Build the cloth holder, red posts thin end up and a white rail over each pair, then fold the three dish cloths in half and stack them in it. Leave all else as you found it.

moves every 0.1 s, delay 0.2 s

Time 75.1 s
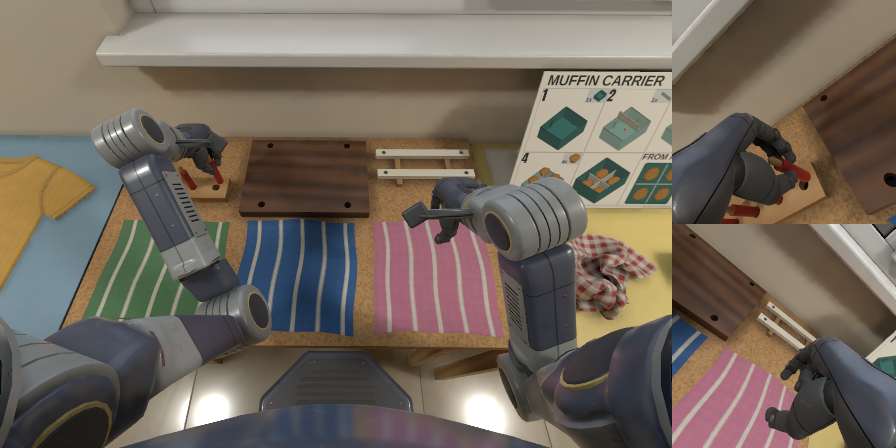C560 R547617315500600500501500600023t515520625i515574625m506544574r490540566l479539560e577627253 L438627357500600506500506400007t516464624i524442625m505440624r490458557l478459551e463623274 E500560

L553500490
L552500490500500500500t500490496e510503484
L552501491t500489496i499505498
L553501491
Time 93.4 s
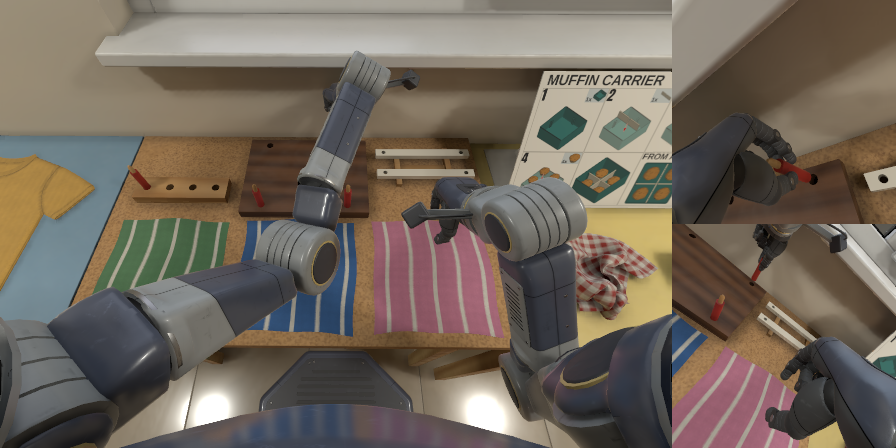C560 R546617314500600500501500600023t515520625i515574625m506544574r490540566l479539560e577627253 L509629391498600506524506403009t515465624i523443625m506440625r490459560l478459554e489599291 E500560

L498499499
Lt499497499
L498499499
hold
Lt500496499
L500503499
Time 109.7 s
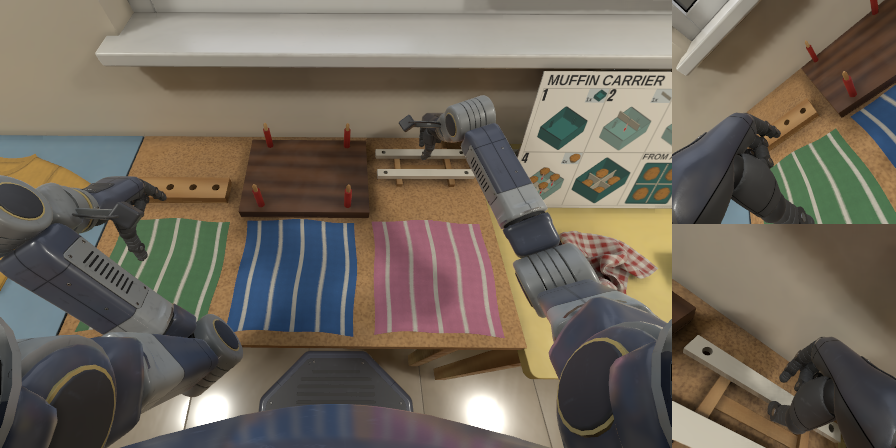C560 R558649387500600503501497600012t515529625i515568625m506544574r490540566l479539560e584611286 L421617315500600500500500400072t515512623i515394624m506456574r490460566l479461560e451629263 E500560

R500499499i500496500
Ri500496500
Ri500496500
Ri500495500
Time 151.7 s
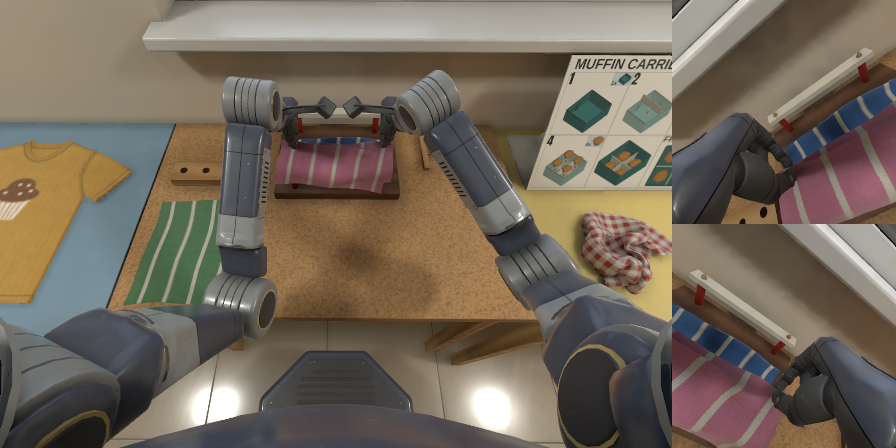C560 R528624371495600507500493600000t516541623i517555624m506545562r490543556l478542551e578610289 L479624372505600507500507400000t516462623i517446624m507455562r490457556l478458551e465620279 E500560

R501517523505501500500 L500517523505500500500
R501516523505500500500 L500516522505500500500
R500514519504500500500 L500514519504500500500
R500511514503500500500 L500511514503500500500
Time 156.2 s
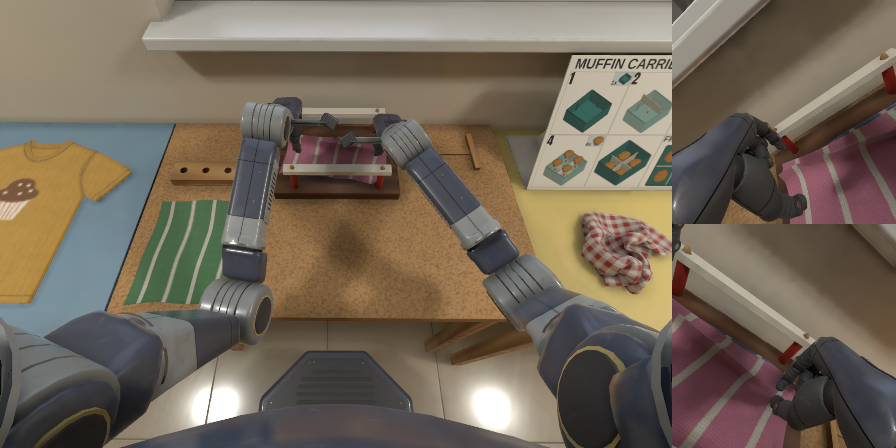C560 R527643384495597524502476597001t515534624i516558625m506544574r490540566l479539559e575616283 L480632385505597524501524403041t515492624i514416626m507456574r490460566l478461560e464621277 E500560

hold
R500500502
R501500506
R501500508
R501500508
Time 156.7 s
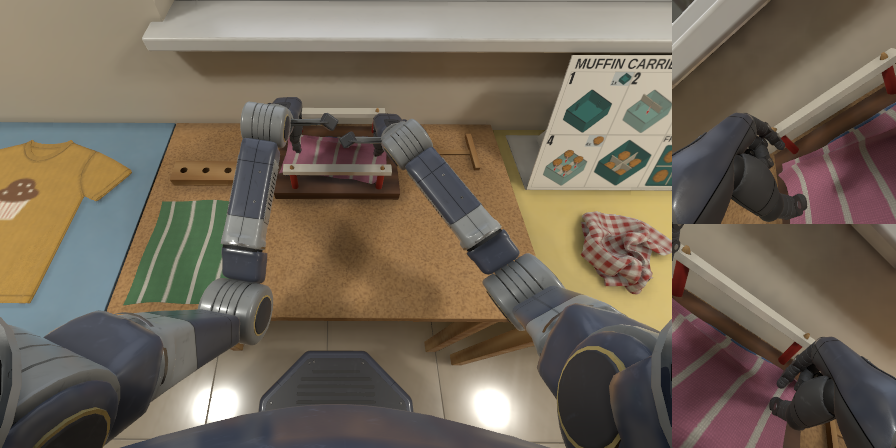C560 R527643385495597524502476597004t515533625i516560626m506544575r490540567l479539560e575616284 L480632385505597524501524403041t515492624i514416626m507456574r490460566l478461560e464621277 E500560

R501499508
R501499508
R501499507
R501499506
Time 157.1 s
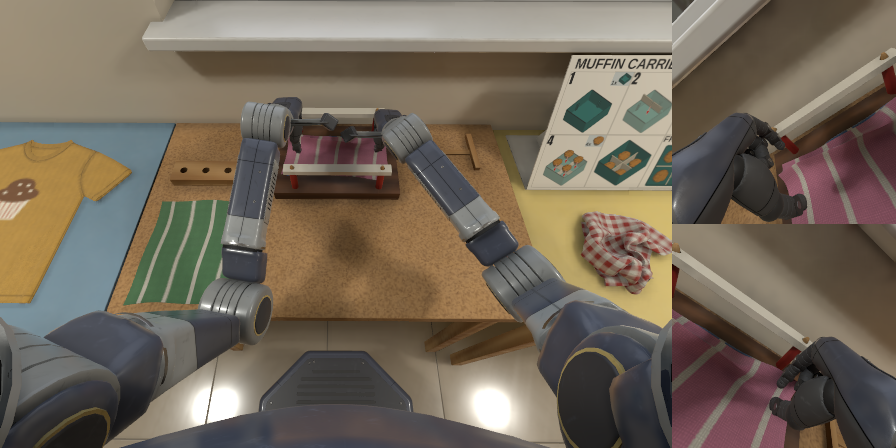C560 R528643389495597524502476597004t515533625i516560626m506544575r490540567l479539560e574613287 L480632385505597524501524403041t515492624i514416626m507456574r490460566l478461560e464621277 E500560

R500499503
hold
R500499499
hold
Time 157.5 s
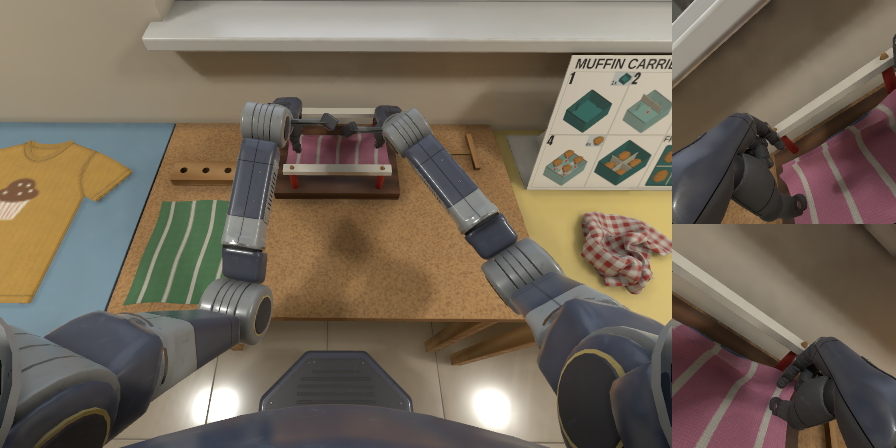C560 R528643392495597524502476597004t515533625i516560626m506544575r490540567l479539560e574612289 L480632385505597524501524403041t515492624i514416626m507456574r490460566l478461560e464621277 E500560

R500499499t500497500i499504500
R500493498500498500500t500494500i499506500
R501488496499496500500
R502491493497493499500
R503497490496489499500
R504499489496487499500i500501500
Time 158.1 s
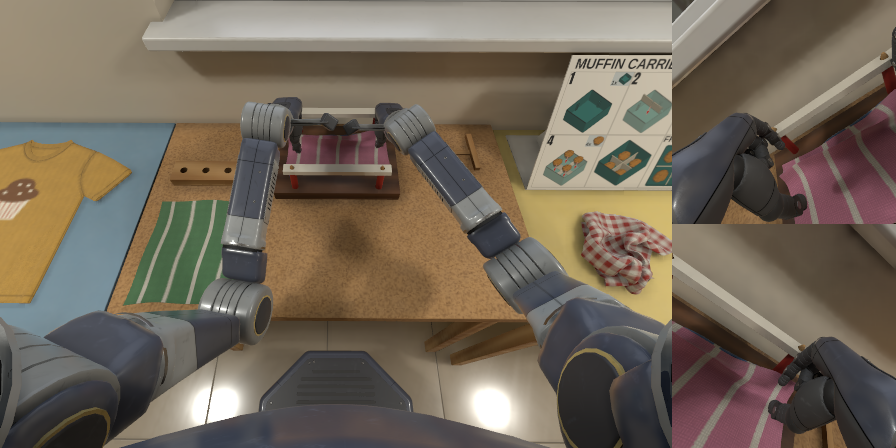C560 R529641391494597524499476597011t515528625i515565625m506544575r490540567l479539560e575612289 L480632385505597524501524403041t515492624i514416626m507456574r490460566l478461560e464621277 E500560

R504499489496486499500
R503500489496486499500e513493500
R503500489496487499500
R504499489496487499500
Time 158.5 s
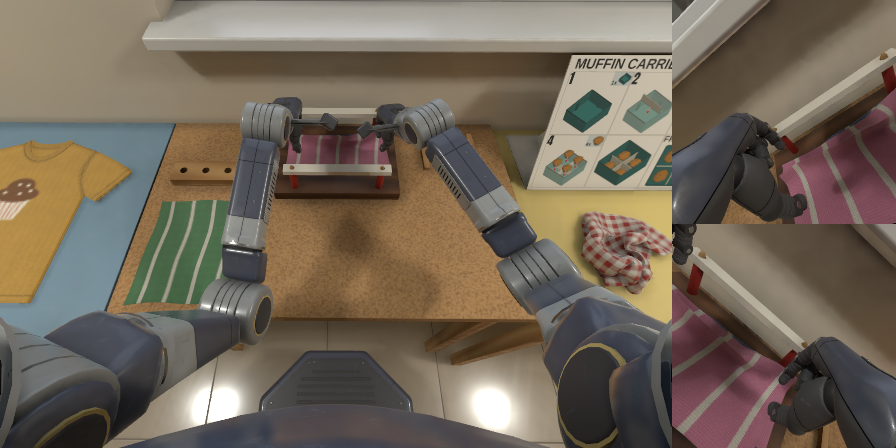C560 R530640386492598515478483596013t515527624i515566625m506544575r490540567l479539560e581610288 L480632385505597524501524403041t515492624i514416626m507456574r490460566l478461560e464621277 E500560

R503500489496487499500
R503505492496490500500
R501509495497494500500
R501508497
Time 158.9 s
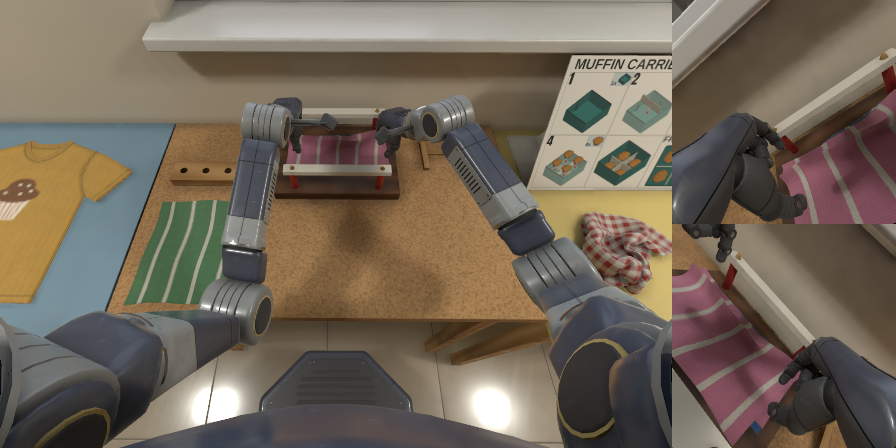C560 R532641382491599508459489591013t515527624i515567625m506544575r490540567l479539560e585609287 L480633385505597524501524403041t515492624i514416626m507456574r490460566l478461560e464621277 E500560

R499506498500499500500
R500503499
hold
R500500499
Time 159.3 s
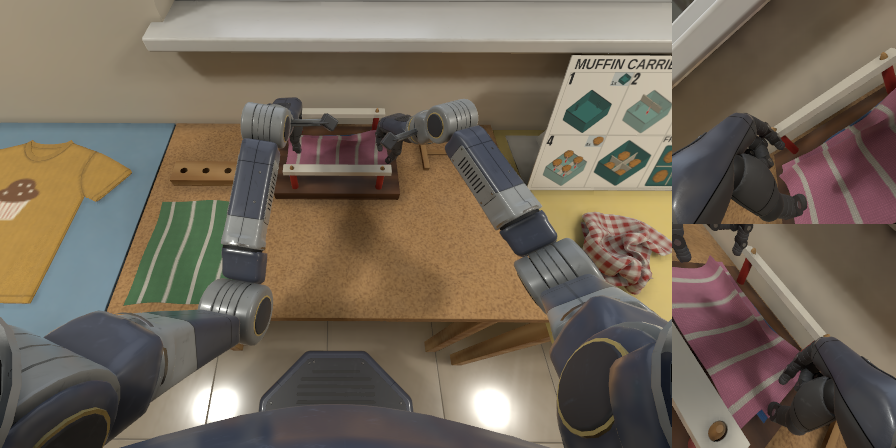C560 R532644381491599506456491589013t515527624i515567625m506544575r490540567l479539560e585609287 L480633385505597524501524403041t515492624i514416626m507456574r490460566l478461560e464621277 E500560

hold
R499500499500501500500t500496500i500504500
R499500498501504500500t500486500i500512500
R499500497501507500500t500483500i499512500
R499500497500508500500t501483499i500509500
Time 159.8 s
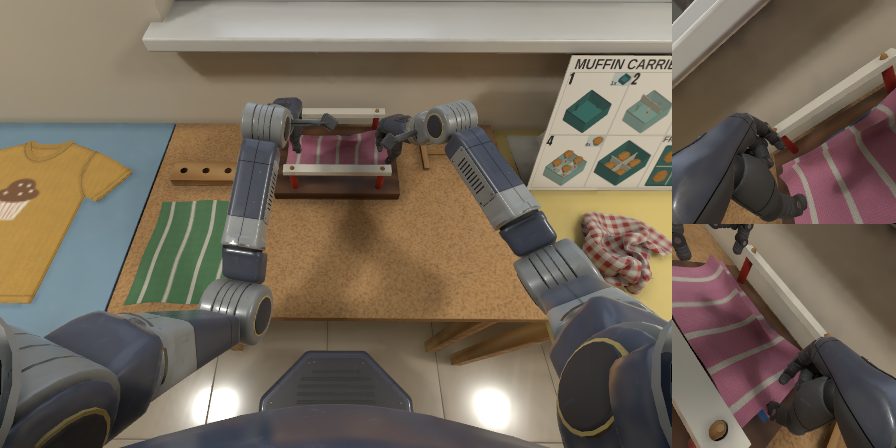C560 R532644381491599506456491589014t515527624i515567625m506544575r490540567l479539560e585609287 L480633385505597524501524403041t515492624i514416626m507456574r490460566l478461560e464621277 E500560

R499501498499507500500t500487499
R499501498499506499500i500501500
R499501497499506499500
R499500497499506500500t500504501i500495500m500500499r500500499l500500499
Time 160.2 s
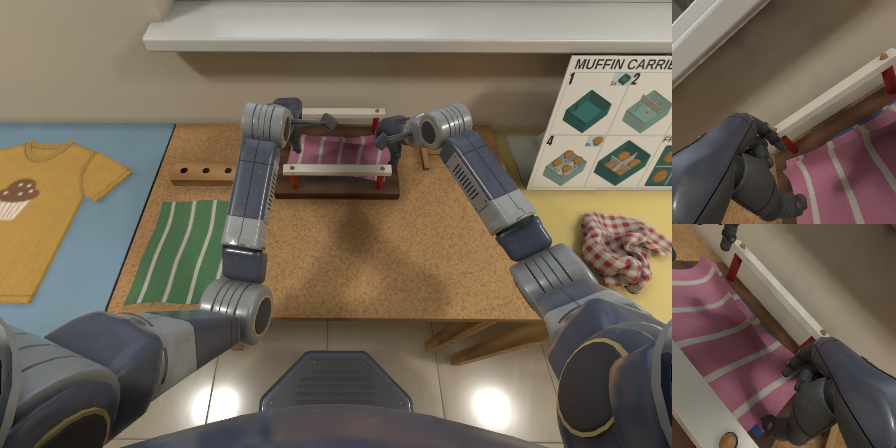C560 R532644380492599507466491594036t515510624i515580626m506544575r490540567l479539560e583611286 L480633385505597524501524403041t515492624i514416626m507456574r490460566l478461560e464621277 E500560

R499500497499505500500t501513500i501489498m500500497r500500497l500500497
R498500498500504500500t501520499i501484497
R498500498500504500500i501488498m500500497r500500497l501500497
Rt500495501i499511502m500500502r500500502l500500502
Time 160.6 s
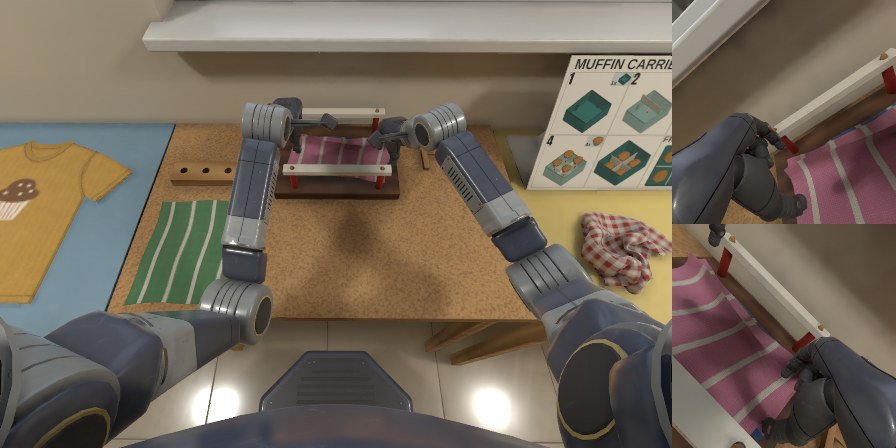C560 R532644379493600506474493596033t515511624i515574625m506544574r490540565l479539559e582611286 L480633385505597524501524403041t515492624i514416626m507456574r490460566l478461560e464621277 E500560

Rt500488501i499515502m500500502r500500502l500500502
Rt500486501
R500500499t500490501m500500501r500500501l500500501
Rt500493500
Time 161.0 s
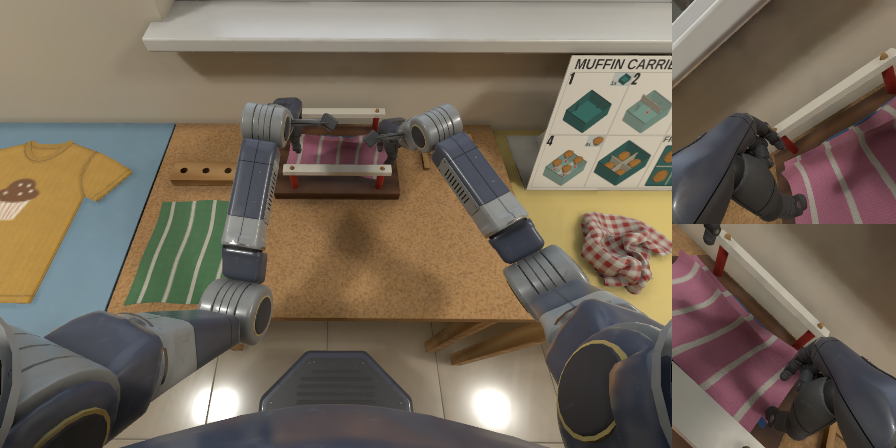C560 R531644379493600506477493597026t515518624i515576625m506544573r490540565l479539558e582612285 L480633385505597524501524403041t515492624i514416626m507456574r490460566l478461560e464621277 E500560

hold
hold
Rt499499500
R500500499501502501500t499489500i500510500
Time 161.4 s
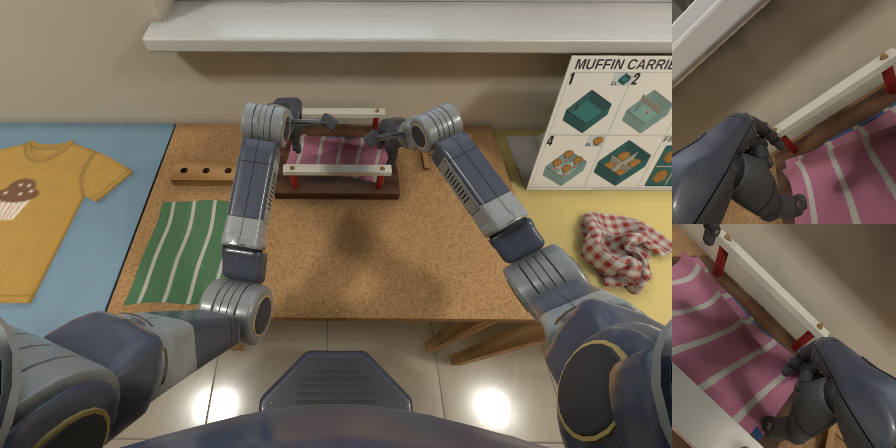C560 R532644379493600506477493597037t515510624i515580625m506544574r490540566l478539559e582612286 L480633385505597524501524403041t515492624i514416626m507456574r490460566l478461560e464621277 E500560

R501500498502505502500t500480499i500517500
R502499498503507503500t500478498e501505493
R503499498503507504500t500483497i500511499
R503499497504507504500i500504500
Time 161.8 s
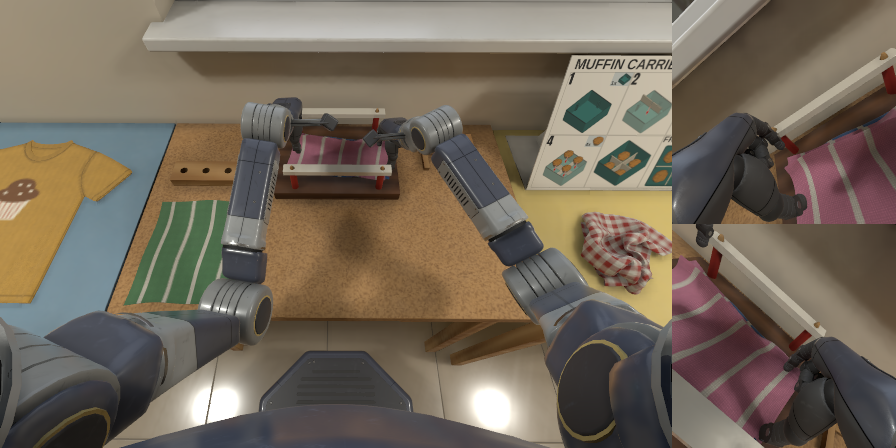C560 R532644379491599508484490598060t515494624i515594625m506544574r490540566l478539559e582613284 L480633385505597524501524403041t515492624i514416626m507456574r490460566l478461560e464621277 E500560

R503499497504507504500t500497499i500501500
R502498498504507504500t500501500i500498500
R502498498504507503500t500510503i500494501
R502499497503506503500t501519504i501488502m500500497r500500498l501500498
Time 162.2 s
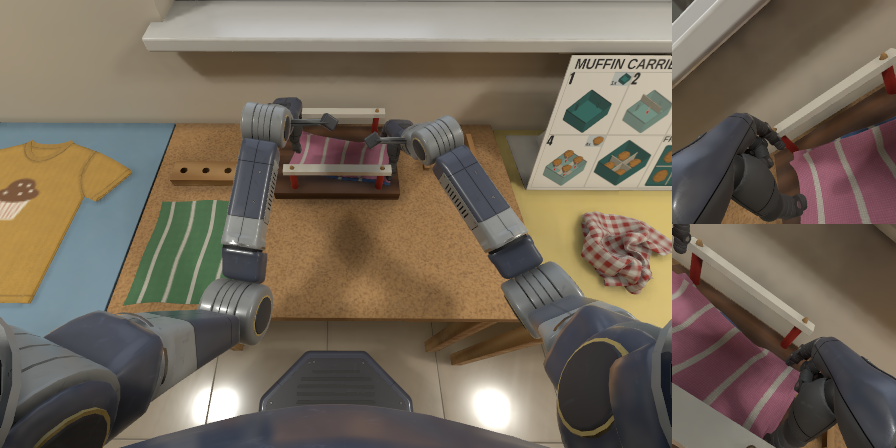C560 R533643379486598515495484599069t514487622i515597625m506544574r490540566l478539559e581617279 L480633385505597524501524403041t515492624i514416626m507456574r490460566l478461560e464621277 E500560

R503500498502506503500t501521504i501486502r500500497
R503500499502507503500t500515502i500491501m500500497l501500497
R502500498501507503500t500507501i500498500m500500497r500500497
R503500498501507503500t500500499i500503499m500500497r500500497l501500498
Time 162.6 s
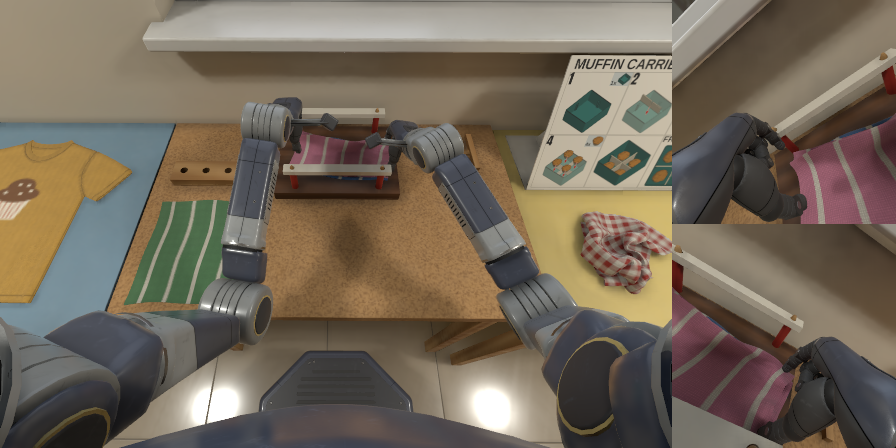C560 R534643378483597519506481598044t516505626i516584627m506544571r490540563l479539557e579619276 L480633385505597524501524403041t515492624i514416626m507456574r490460566l478461560e464621278 E500560

R503500498501507503500t500497499i500505499m500500497r500500497l500500498
R502500498501505502500i500505499m500500497r500501498
Ri500502499m500500499l500501499
Ri500501499m500500501r499501500l500501500
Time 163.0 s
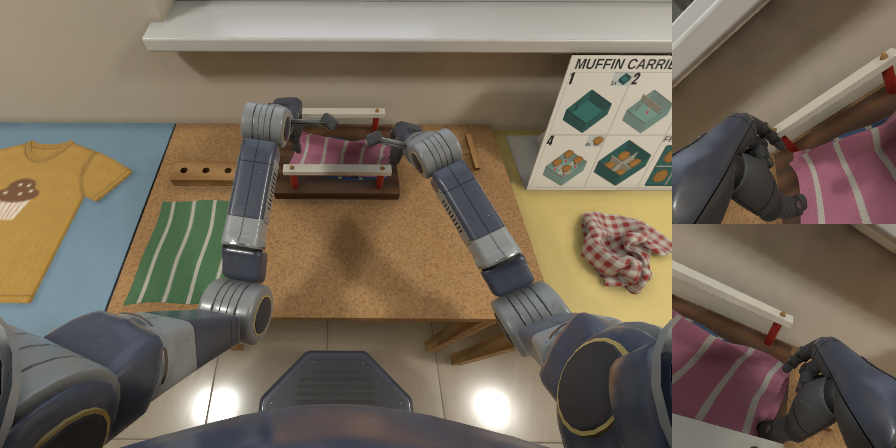C560 R535643378481596522516481597047t515504625i516588626m507544568r491540560l479539555e577621274 L480633385505597524501524403041t515492624i514416626m507456574r490460566l478461560e464621277 E500560

R500500499m500500502r499501502l500500501
Rm500500503l500500502
R500496499t500504500i500495501r500500502
R499489500t500510500i500490501m499500500r501500500
R496484502500498497500t500515499i500485499m500500497r500501497l500500498
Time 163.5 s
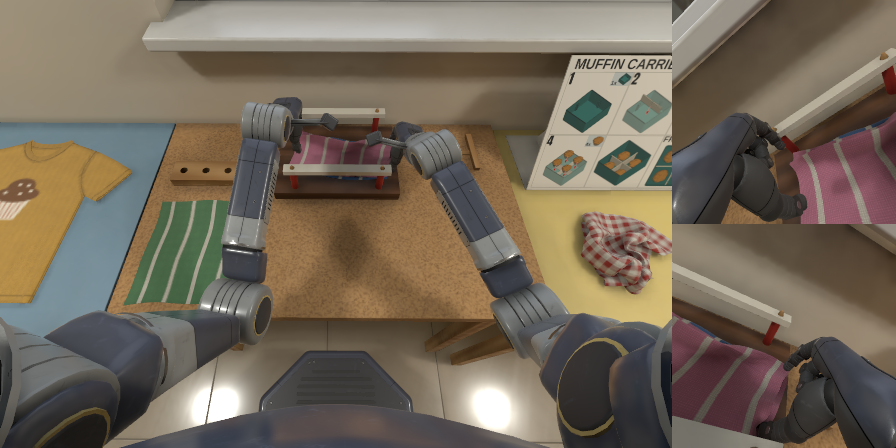C560 R535643378481596522516481597047t516504625i516589625m507544569r490541561l479540555e577621274 L480633385505597524501524403041t515492624i514416626m507456574r490460566l478461560e464621277 E500560

R491483506500496494500t500514499i500487499r500500497
R487485508500494492500t499496499i499506499m500500505r499500503l501498503
R486487509500494491500r500500504l501499505
R490490506501496493500i500510500r500500504
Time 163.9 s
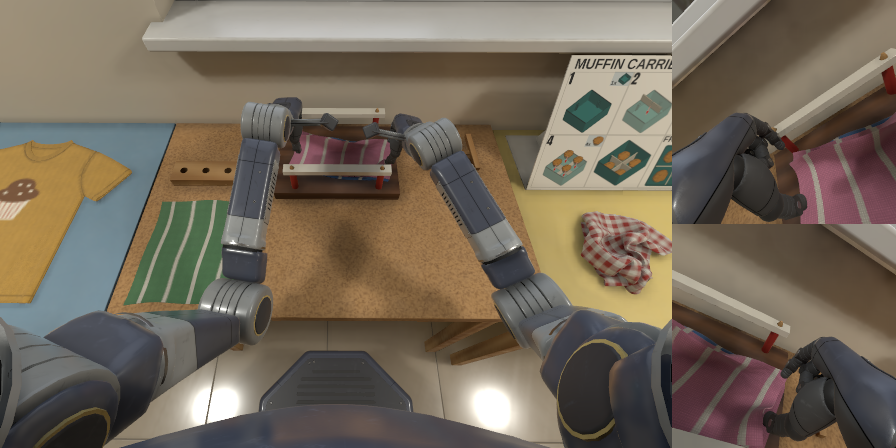C560 R533637380486597521511480597025t516519624i516573625m506544568r490541560l478540554e578617281 L480633385505597524501524403041t515492624i514416626m507456574r490460566l478461560e464621277 E500560

R495494502501498497500t500496500m500500502r500500502
hold
Rr500499501
R500499499r500499501
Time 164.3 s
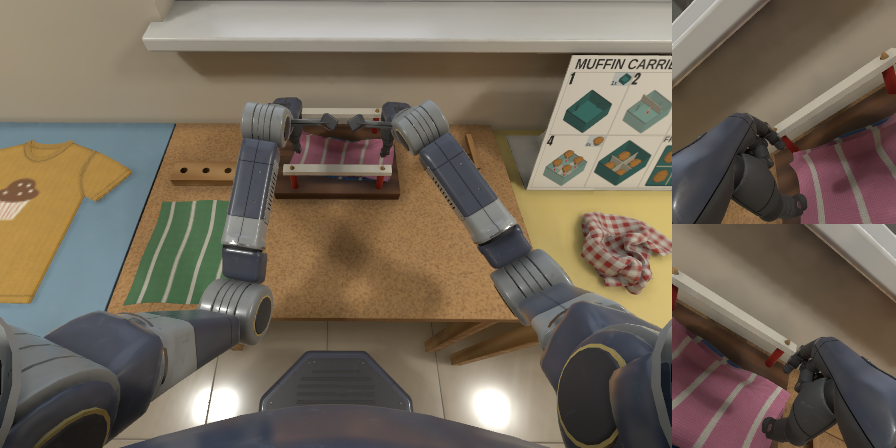C560 R530633382493597521504479598040t515509624i515585625m506543574r490541565l479539559e577614285 L480633385505597524501524403041t515492624i514416626m507456574r490460566l478461560e464621277 E500560

R499491496497499499500 L499491495497500500500
R498479492493499499500 L499480488492500500500
R492470485491499499500 L494472479489501500500
R484468476489498498500 L487470470487501500500
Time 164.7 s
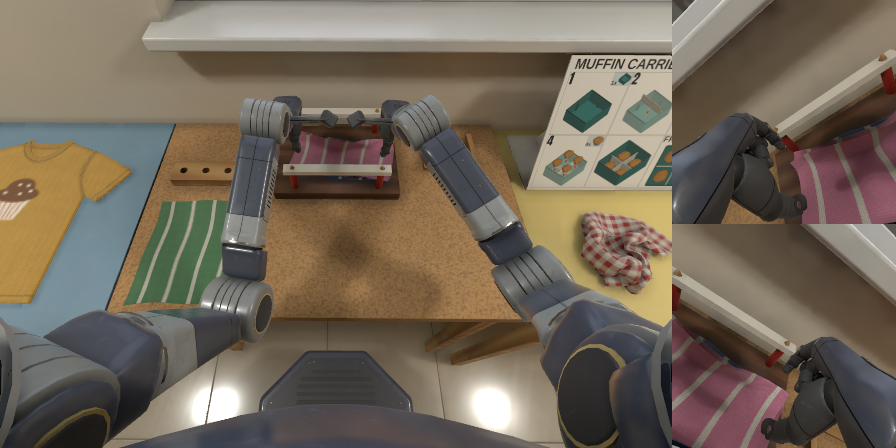C560 R530631381493598518503482598041t515508624i515585625m506543574r490540566l479539560e577613286 L480630384505598521501521402041t515492624i514415626m507456574r490460566l478461560e464621278 E500560

R475476468491498498500 L477478464489501500500
R468488462495500499500 L468489461494501500500
R464497460497500500500e488503502 L463497460497501500500
R463500460498500500500 L463500460497500500500
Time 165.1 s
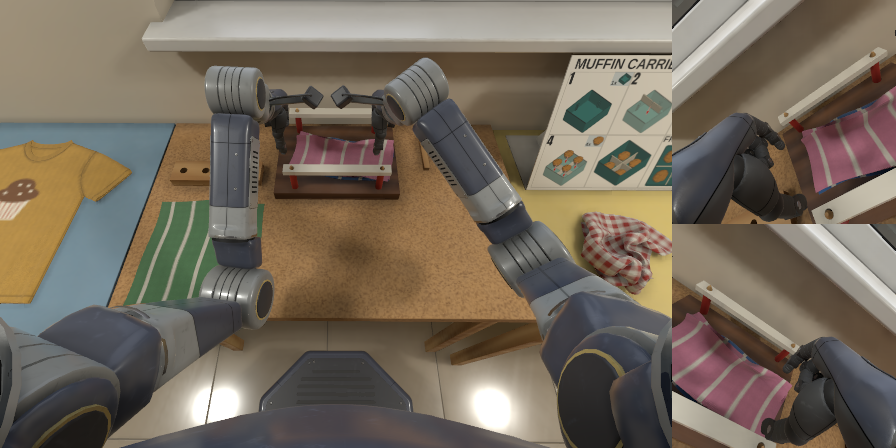C560 R520620367495600504501496600041t515508624i515585625m506543574r490540566l479539560e574608293 L471620368505600505499505400041t515492624i514415626m507456574r490460566l478461560e463620280 E500560

R464501461 L463501461497500500500
R463501462498500500500 L463502461498501500500
R462503463 L461504463498501500500
R460505465498501500500 L459506465
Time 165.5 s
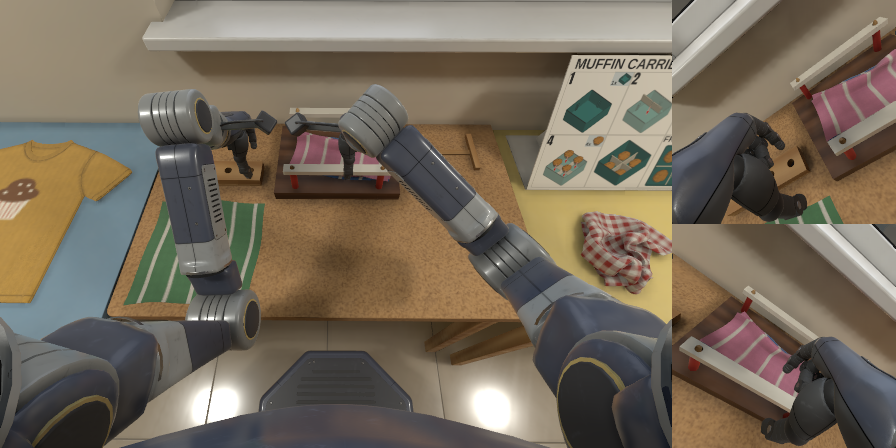C560 R506620352495600502501498600041t515508624i515585625m506543574r490540566l479539560e569610293 L457620353506600502499502400041t515492624i514415626m507456574r490460566l478461560e459624274 E500560

R458508468e474498504 L458508468
R457512471e473497504 L457511471499501501500
R457514474 L456514474
R456516475 L456517476499500500500
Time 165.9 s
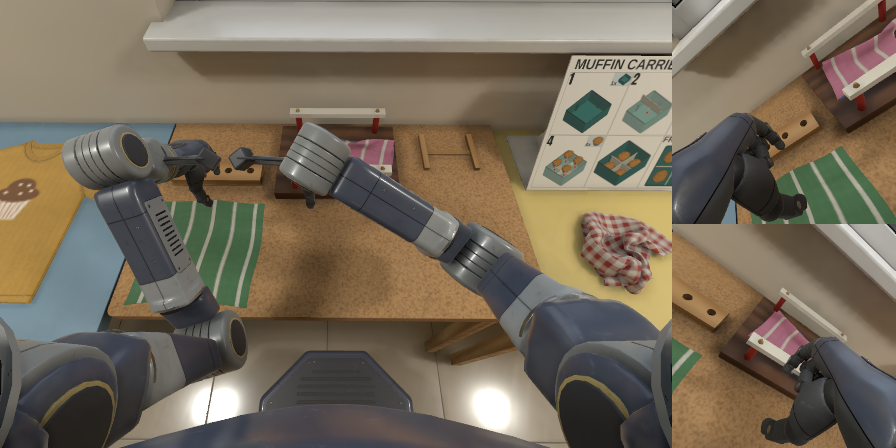C560 R486624336495600500502500600041t515508624i515585625m506543574r490540566l479539560e555610295 L436624337505600500498501400041t515492624i514415626m507456574r490460566l478461560e453628264 E500560

R456516476 L455517477
R456516476 L455516477
R459518478 L458518478
R463520479499501501500e472495496 L462520480499501500500
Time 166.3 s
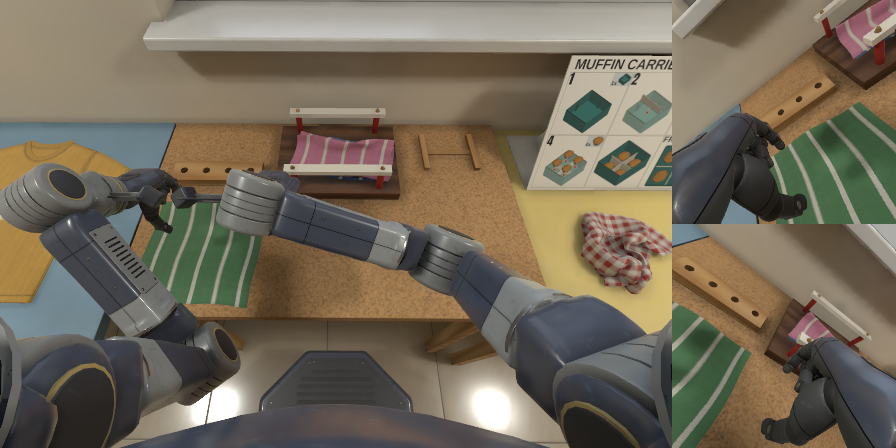C560 R468630327495600500502500600041t515508624i515585625m506543574r490540566l479539560e544610295 L419630328506600500498500400041t515492624i514415626m507456574r490460566l478461560e451629260 E500560

R474520485 L474519486
R489518493500500500500 L489518493500500501500
R499512498 L498512497
R501504499
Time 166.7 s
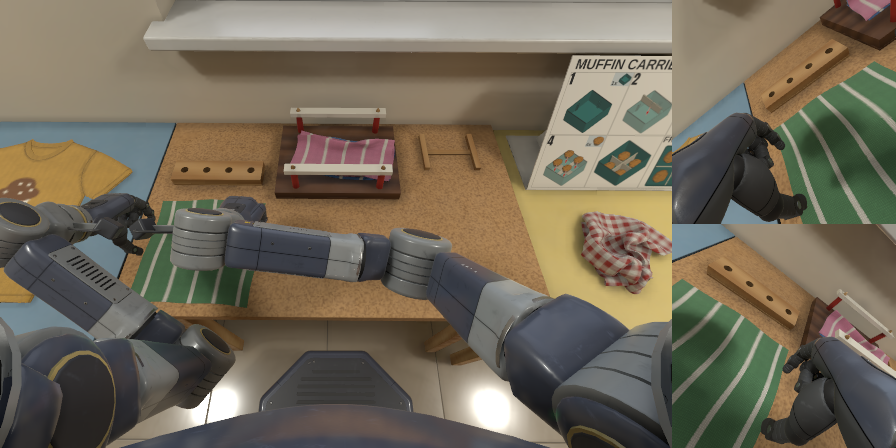C560 R455639319495600499503501600041t515508624i515585625m506543574r490540566l479539560e533608293 L405639321506600499497499400041t515492624i514415626m507456574r490460566l478461560e449630259 E500560

hold
hold
hold
hold
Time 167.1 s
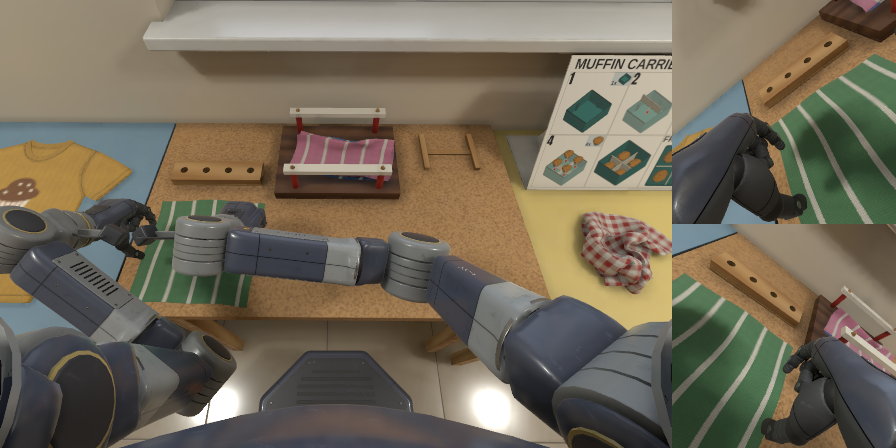C560 R454641319495600499503501600041t515508624i515585625m506543574r490540566l479539560e532609292 L404641321505600499497499400041t515492624i514415626m507456574r490460566l478461560e449630257 E500560

R502499499 L502499500
R503499500 L503499500
hold
R501499499
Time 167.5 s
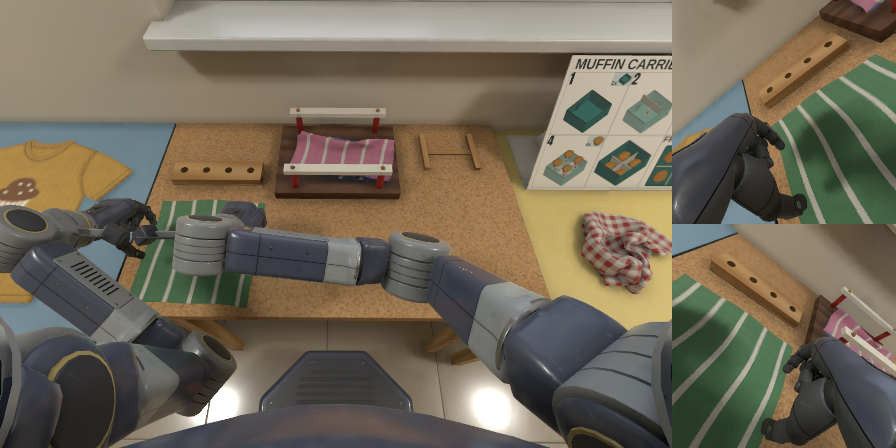C560 R454641319495600499503501600041t515508624i515585625m506543574r490540566l479539560e533609292 L405641321505600499497499400041t515492624i514415626m507456574r490460566l478461560e449630257 E500560

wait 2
R501510499 L501510499
R501521499 L501520498
R501522498 L501522498
R501518498 L501518499
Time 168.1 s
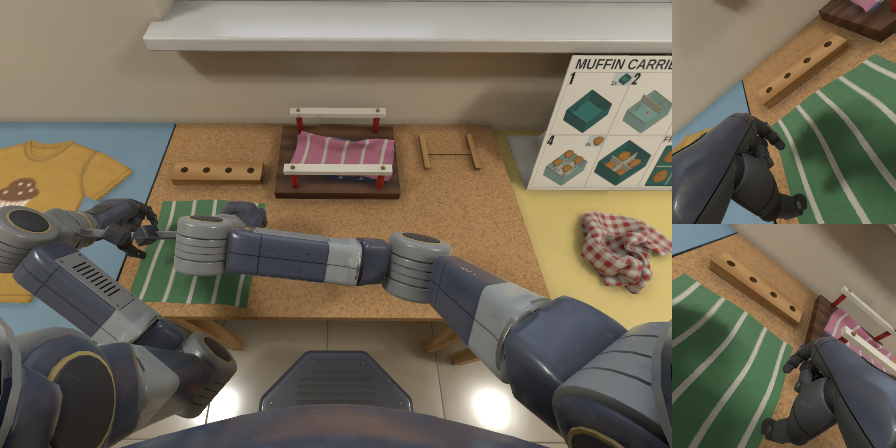C560 R454643319495600499503501600041t515508624i515585625m506543574r490540566l479539560e533609291 L405643321505600499497499400041t515492624i514415626m507456574r490460566l478461560e450630255 E500560

R501514499 L501513499
R501509499 L501508499
L501503499
R501501499 Li501499500
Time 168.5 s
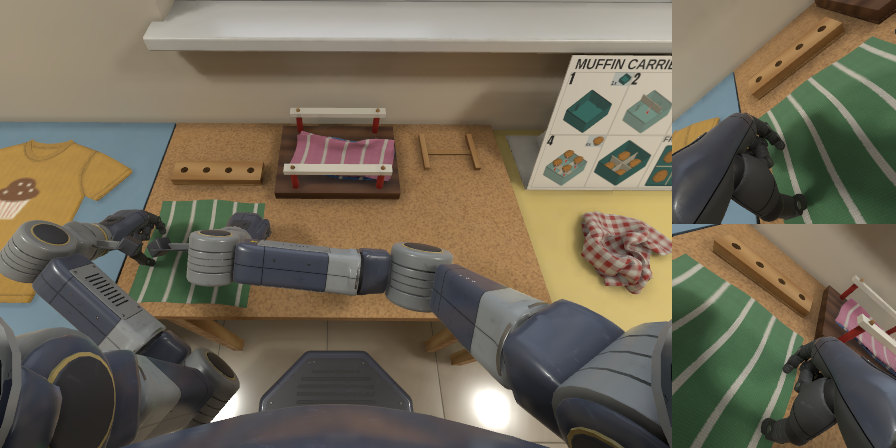C560 R455651319495600499503501600041t515508624i515585625m506543574r490540566l479539560e534612289 L405651321505600499497499400041t515492624i514415626m507456574r490460566l478461560e451631250 E500560

Li501499500
hold
Rt500504500i500495500 Lt500496500i500503500
Ri500494500 L501502499t500495500i500505500
R501502499t500505500
L501502499t500496500i500505500
Ri500494500 L501501499t500496500
